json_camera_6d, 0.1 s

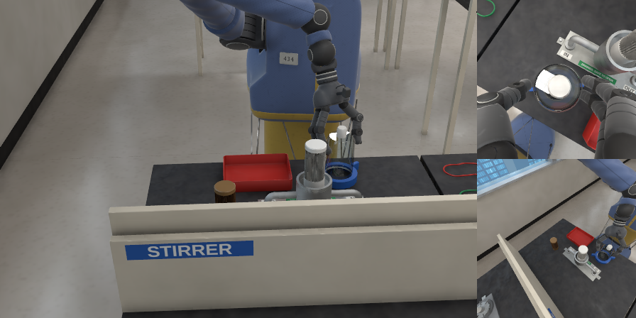R 295 -48 1671, 23 97 13, -89 26 -38, 91, tips 0 -58 177, 15 56 178, -15 55 178. Base. Camera 958, -3 -85 -52
{"arm": {"position": [0.295, -0.048, 1.671], "rotation": [0.402, 0.026, -0.915, -0.887, 0.261, -0.382], "gripper": 0.091, "thumb": [0.000, -0.058, 0.177], "index": [0.015, 0.056, 0.178], "middle": [-0.015, 0.055, 0.178]}, "base": [0.000, 0.000, 0.000]}

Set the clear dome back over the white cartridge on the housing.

{"arm": {"position": [0.296, -0.041, 1.675], "rotation": [0.399, 0.027, -0.917, -0.888, 0.260, -0.379], "gripper": 0.087, "thumb": [0.000, -0.056, 0.177], "index": [0.015, 0.053, 0.178], "middle": [-0.015, 0.053, 0.178]}, "base": [0.000, 0.000, 0.000]}
